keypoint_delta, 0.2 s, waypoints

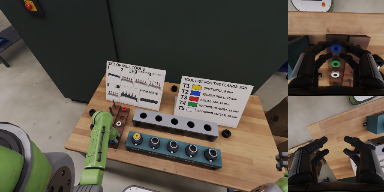R 598 642 123, -1 100 0, -88 0 48, 40, tips 19 -28 147, 18 28 147, -18 28 146, -18 -28 146. L -193 824 311, 0 100 -1, -98 0 21, 18, tips 18 18 146, 18 -16 146, -18 -17 145, -18 17 145. Base. Camera 881, 0 79 62, 100 0 0

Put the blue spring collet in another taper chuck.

R500500499504500498497500503t500499499i500500500m500500500 L500512499505499502496500504t500498501i500502501m500501501r500499501 B500500500
